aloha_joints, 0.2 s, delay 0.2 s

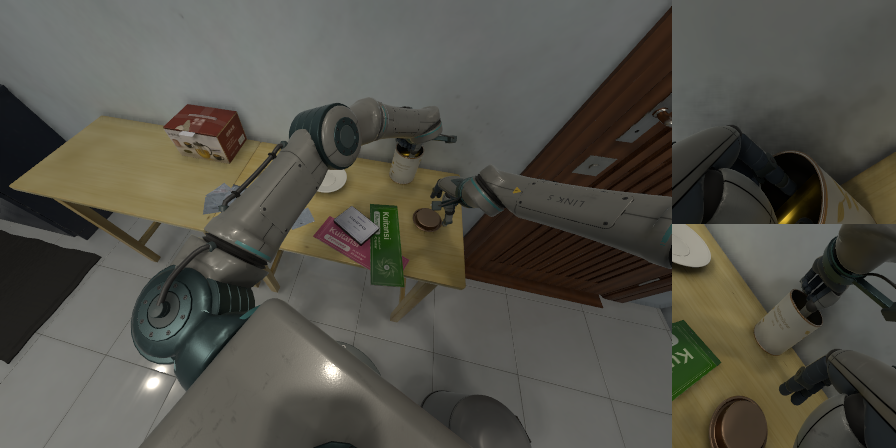R joints 124 11 41 94 82 29 -140, 592 32 848, 7 -9 -99, 80 60 0, 78, tips 15 1 122, 24 94 122, 6 94 123, -8 31 78, -18 32 70. L joints 105 8 28 46 92 48 -122, 774 208 823, 6 3 -100, -88 -47 -6, 5, tips 21 -27 122, 21 -67 123, 5 -29 74, -8 -26 67, -19 -29 66. Torso joints 728. Camera 107 40 1371, 44 31 -84, 58 -82 0
[1.828, 0.137, 0.490, 0.801, 1.609, 0.838, -2.136, 0.06, 0.021, -0.027, 0.122, 0.021, -0.067, 0.123, 0.005, -0.029, 0.074, -0.008, -0.026, 0.067, -0.019, -0.029, 0.066, 2.163, 0.192, 0.724, 1.635, 1.429, 0.502, -2.436, 0.84, 0.015, 0.001, 0.122, 0.024, 0.094, 0.122, 0.006, 0.094, 0.123, -0.008, 0.031, 0.078, -0.018, 0.032, 0.070, 0.728]

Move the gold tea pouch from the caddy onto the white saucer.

[1.813, 0.135, 0.490, 0.790, 1.606, 0.829, -2.129, 0.05, 0.021, -0.029, 0.122, 0.021, -0.066, 0.123, 0.005, -0.029, 0.074, -0.009, -0.026, 0.068, -0.017, -0.029, 0.065, 2.162, 0.192, 0.724, 1.634, 1.431, 0.502, -2.438, 0.84, 0.015, 0.001, 0.122, 0.024, 0.094, 0.123, 0.006, 0.094, 0.123, -0.008, 0.031, 0.077, -0.018, 0.032, 0.071, 0.728]
